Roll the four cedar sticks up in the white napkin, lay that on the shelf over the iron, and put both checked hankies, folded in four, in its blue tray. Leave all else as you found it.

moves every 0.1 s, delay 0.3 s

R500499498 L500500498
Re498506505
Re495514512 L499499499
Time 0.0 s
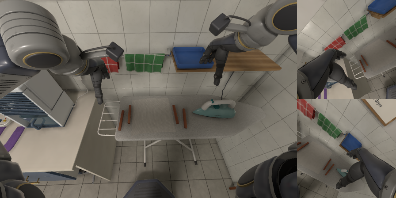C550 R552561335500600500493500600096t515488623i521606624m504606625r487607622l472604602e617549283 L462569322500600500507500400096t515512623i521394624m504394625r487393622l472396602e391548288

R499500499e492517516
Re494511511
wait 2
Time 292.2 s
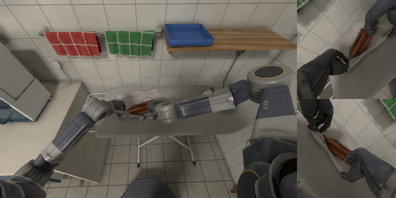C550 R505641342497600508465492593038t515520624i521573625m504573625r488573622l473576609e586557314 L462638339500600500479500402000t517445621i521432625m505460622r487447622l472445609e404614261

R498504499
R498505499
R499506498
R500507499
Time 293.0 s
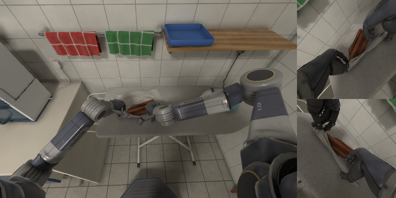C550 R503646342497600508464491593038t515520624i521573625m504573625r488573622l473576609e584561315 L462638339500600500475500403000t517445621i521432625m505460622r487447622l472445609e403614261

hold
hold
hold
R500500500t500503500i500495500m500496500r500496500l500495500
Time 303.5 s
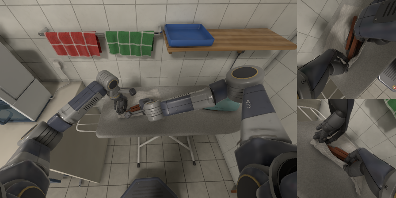C550 R493641345498600507473492596000t516546621i523555625m505554623r488551622l473553609e574561318 L462638341488588454478452415000t517445620i521432625m505460622r487447622l472445609e409598289

R500498502
hold
hold
hold
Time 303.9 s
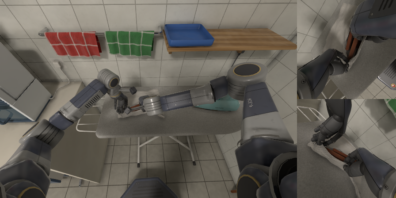C550 R493640348499600505472495596000t516546621i523555625m505554623r488551622l473553609e574559318 L462638342487587452478450416000t517445620i521432625m505460622r487447622l472445609e410597290

hold
R500499501 L500500501
R500498504499499500500 L500501504499500500500
R500498507 L500501505
R501499508498500500500 L500501506499500500500
R501499507 L500501506498500501500
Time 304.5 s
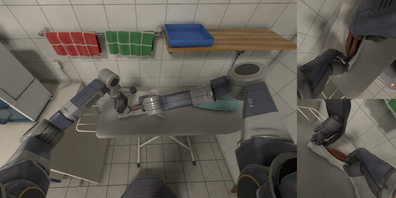C550 R493639348499600505472495596000t516546621i523555625m505554623r488551622l473553609e574559318 L462638343487587452478450416000t517445620i521432625m505460622r487447622l472445609e410597290

R500499508498500499500 L500501506498500501500
R500499508 L500501507
R500499509499500500500 L500502507499500500500
R500499509499500500500 L500502507498500501500
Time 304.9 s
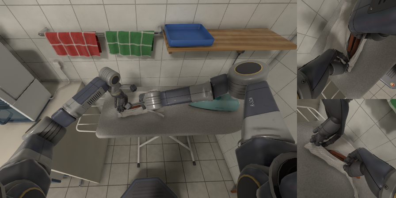C550 R493639352499600503472497596000t516546621i523555625m505554623r488551622l473553609e574558318 L462638346487585449478448418000t517445620i521432625m505460622r487447622l472445609e412596292

R501500509499500499500 L500502507498500501500
R501501509499500499500 L499502506498500501500
R500501508499500500500 L499503506
R500501507499500500500 L498503505499500500500
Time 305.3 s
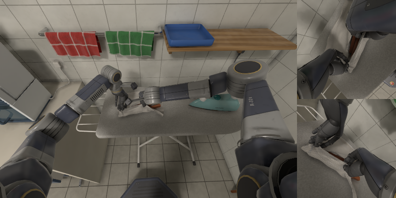C550 R493639356500600500471500596000t516546621i523555625m505554623r488551622l473553609e573557319 L462639349486584447479445419000t517445620i521432625m505460622r487447622l472445609e414594295

R500502507 L499502505498500500500
R500502506499500500500 L499502505
R501502505 L499502504499500501500
Rt502514494i497488496m500497499 L500501501
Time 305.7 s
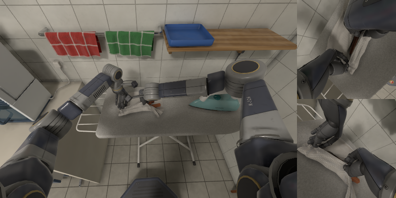C550 R493640360500600498471502596000t516546621i523555625m505554623r488551622l473553609e571557319 L461641352486582445479443421000t516445620i521432625m505460622r487447622l472445609e416593297

Rt501509497i498491497m500498500 L500500499
R501500499t501504499i498493498m500499500
Rt500499501i499496499m500501501l500499500
Rr500499500
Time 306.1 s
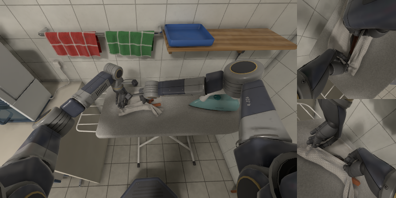C550 R492640362501600497471503596000t516546621i522556625m504554623r488551622l473553609e571557319 L461642354485581443479441422000t516444620i521432625m505460622r487447622l472445609e418592299

hold
Rt500502499i500495498
Rm500500501
Rt500502500i500496499
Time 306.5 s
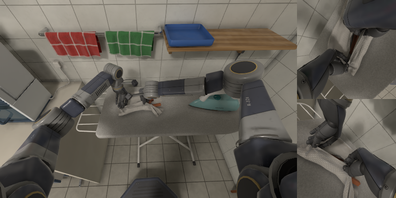C550 R492640362501600497471503596000t515543623i521556626m504554624r488550622l473552609e571557319 L461642354485581443479441422000t516444620i521432625m505460622r487447622l472445609e418592299

R500499500t500495501i500502500m500506501r499507501l499506501
R499499502t500485501i500511500m500509500r499515501l499512501
R499499503501500500500t500481501i500515500m500515501r500518501l500517500
R498499502502500500500m500514501r501511499l500511500
R498499502m500509500r501508499l501508500
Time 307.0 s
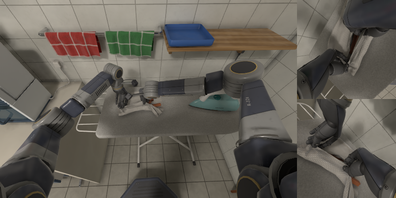C550 R492640363501600497471503596000t515542623i521556625m504554624r488551622l472553609e571557319 L461642354485581443479441422000t516444620i521432625m505460622r487447622l472445609e418592299

R499499502501500501500t500497500m500503500r500504499l500505500
R500499503501500501500
R500499504
R499499504501500500500
